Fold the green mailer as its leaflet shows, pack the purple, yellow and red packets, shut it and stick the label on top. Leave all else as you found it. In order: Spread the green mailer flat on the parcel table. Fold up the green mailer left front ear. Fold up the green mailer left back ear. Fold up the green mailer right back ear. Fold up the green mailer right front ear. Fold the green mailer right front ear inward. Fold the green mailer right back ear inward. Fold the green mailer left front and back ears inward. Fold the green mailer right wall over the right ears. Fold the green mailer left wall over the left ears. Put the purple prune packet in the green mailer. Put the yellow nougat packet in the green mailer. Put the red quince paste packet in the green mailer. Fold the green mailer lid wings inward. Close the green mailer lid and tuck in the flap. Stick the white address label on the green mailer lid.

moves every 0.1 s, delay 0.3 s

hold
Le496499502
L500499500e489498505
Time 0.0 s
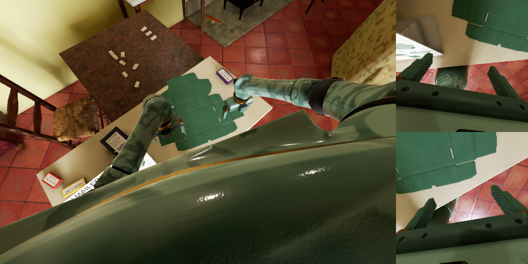C567 R547688354500600500593500537110e581588310 L468665314499600500593501537110e443605247

L500499500e485497507
Le489497505
R500499499
hold
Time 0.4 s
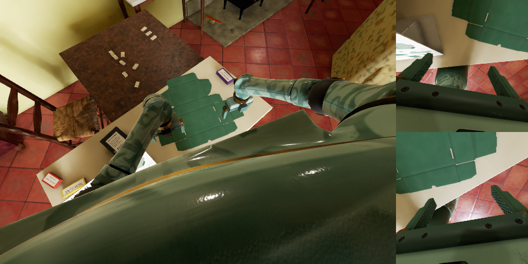C567 R547688354500600500593500537110e581588310 L468665314499600500593501537110e441604248

hold
hold
hold
B500499500
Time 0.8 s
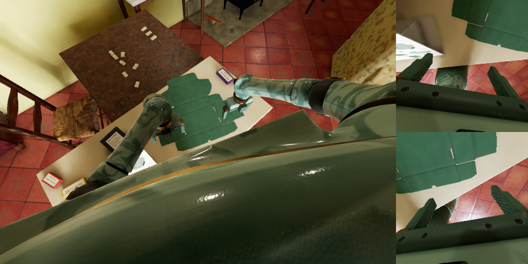C567 R547688354500600500593500537110e581588310 L468665314499600499593501537110e438604250

B501495501
B501490503
B501485505
B502480507
B503475508
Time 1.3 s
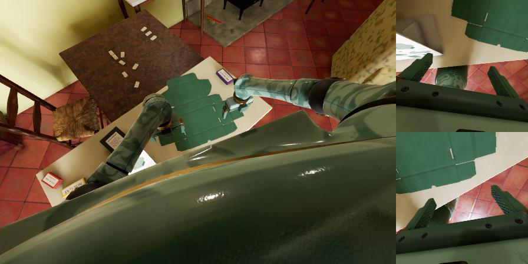C567 R547688354501600500593499537110e581588310 L469665314499600500593501537110e439604250

B504471509
B504467510
B504463511
B504460512
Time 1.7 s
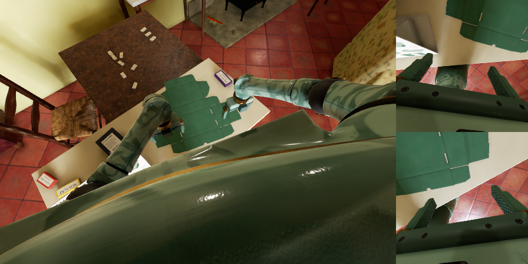C567 R547688354500600500593500537110e580588309 L468665314499600499593501537110e437604249

R501500500 B505456514
B506453515
B506451515
B506450515
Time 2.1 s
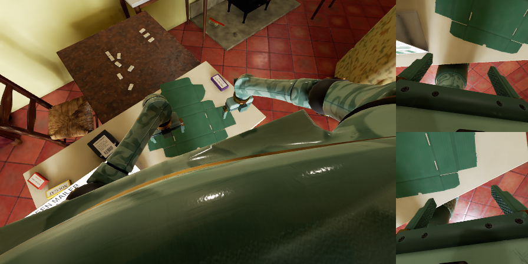C567 R547688354500600500593500537110e580588309 L468665314499600499593501537110e437604249

B506449516
B506448516
B506447516
B506447516
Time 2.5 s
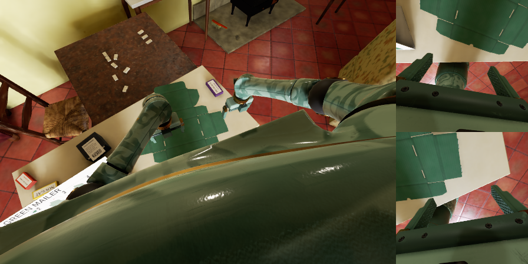C567 R547688354500600500593500537110e579588308 L468665314499600499593501537110e436604248

B507448516
B507448516
B506450516
B505453515
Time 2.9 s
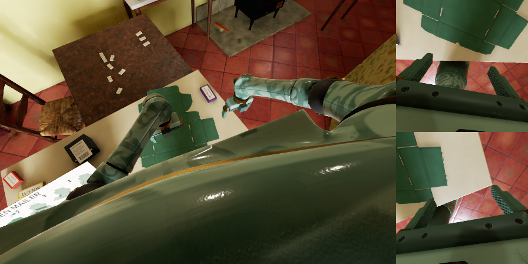C567 R547688354500600500593500537110e579588308 L468665314499600499593501537110e436604249

B505455514
B505458513
B504461512
B504465511
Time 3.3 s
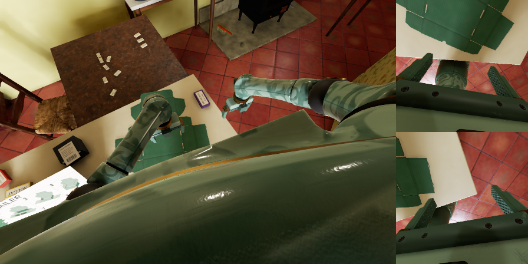C567 R546688354500600500593500537110e579588308 L468665314499600499593501537110e436604249

B504469509
B503474508
B502478507
B502483506
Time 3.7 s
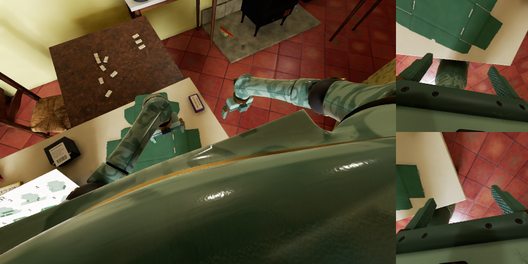C567 R546688354500600500593500537110e579588308 L468665314499600499593501537110e437604249

B502487504
B501492502
hold
hold
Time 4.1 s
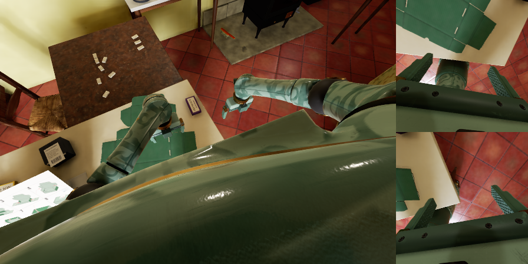C567 R546688354500600500593500537110e580588309 L468665314499600499593501537110e437604249

hold
hold
hold
hold
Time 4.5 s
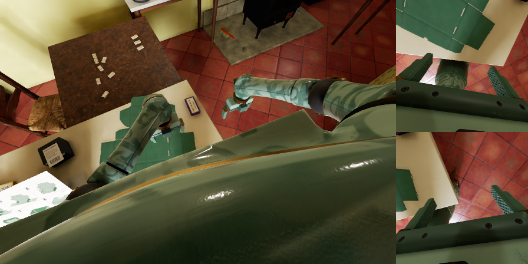C567 R547688354500600500593500537110e581588310 L468665314499600499593501537110e438604250

hold
hold
R491494496500501500491 L492497500500501500492
R480488493500502500470 L482494500500502500471
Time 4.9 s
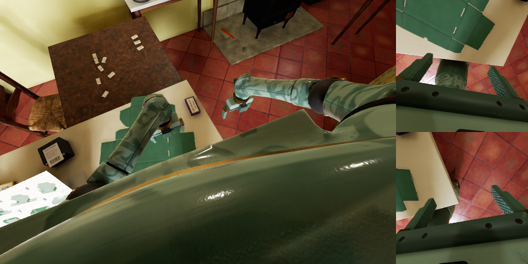C567 R547688354500600500593500537110e581588310 L468665314499600499593501537110e438604249

R465479489500503500500 L468490501500503500500
R453471484500504500476 L457486502500504500476
R444466481500505500500 L447483502500504500500
R441465480500505500476 L442481502500505500475
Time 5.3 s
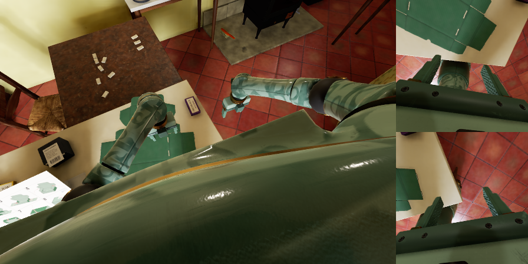C567 R541685352500600500594500535080e581588310 L463664314499600499594501535081e436604249

R439465480500505500500 L441481502500506500500
R440464481500505500480 L441481503500506500480
R441464480499505500500 L441481503500505500500
R441464479499505500489 L441480502500505500489
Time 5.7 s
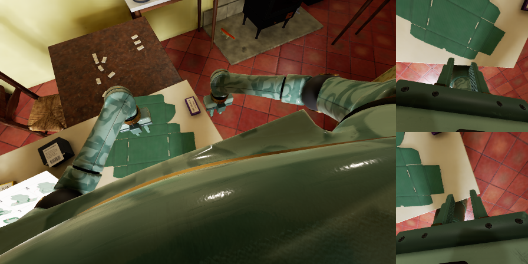C567 R518671345500600501596500529032e577587312 L441656315499600500596501529031e424603247

R441465479500506500500 L441480502500505500500
R441465480500506500500e453492509 L442481502500506500500
R443466481500505500500 L446482502500505500500
R447468482500504500500 L451484502500505500500
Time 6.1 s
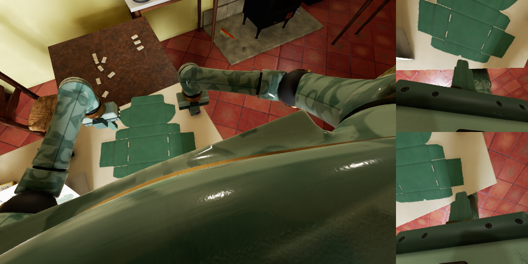C567 R492656336500600500598500521000e563588316 L416648317500600500598500521000e411598245

R460475486500503500500 L464488501
R474484491500503501500 L477492500500502500500
R488492495 L490495500
hold
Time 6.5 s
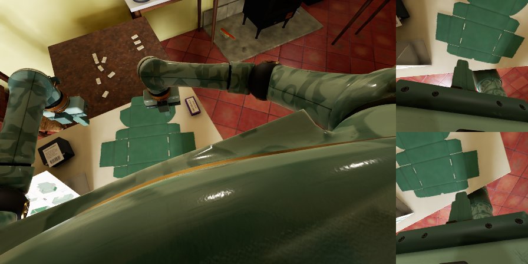C567 R469642329501600500599499514000e543584319 L394641318500600499599500514000e400592246

R501499500
hold
hold
R500502500 L500502500
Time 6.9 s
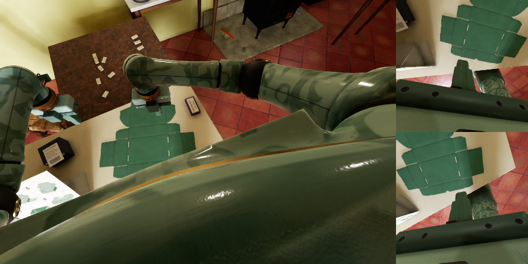C567 R464639327500600500599500512000e536582319 L390639318501600499599500513000e397589247

R500505500e499505501 L500505500e496503499
R501509499e499509502 L501509500e495507498
R501513499e500513502 L500513499e496512498
R500517500e500516502 L500516500e497516499
